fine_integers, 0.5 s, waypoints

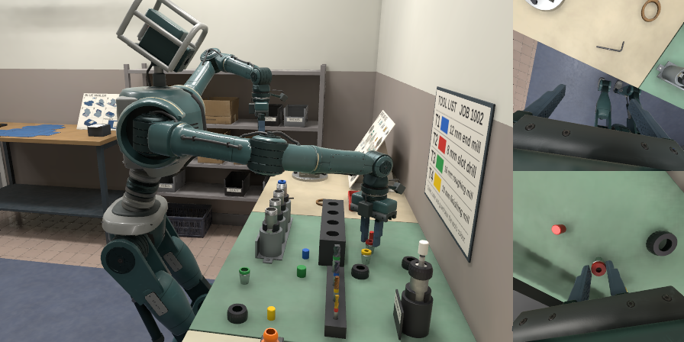R 616 -256 39, 0 1 -100, 61 -79 0, 27. L 341 239 231, 0 0 -100, 0 -100 0, 110. Base. Camera 286 -1251 512, 2 96 -27, 100 -3 0
61611,-25632,3858,-29685,-10144,-69,2695,34094,23941,23077,-31413,-16,-7,11000,0,0,0

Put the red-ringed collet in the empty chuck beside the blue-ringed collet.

61412,-25470,5812,-29703,-10155,-37,0,34097,23946,23078,-31414,-17,-9,11000,-23,-9,-1
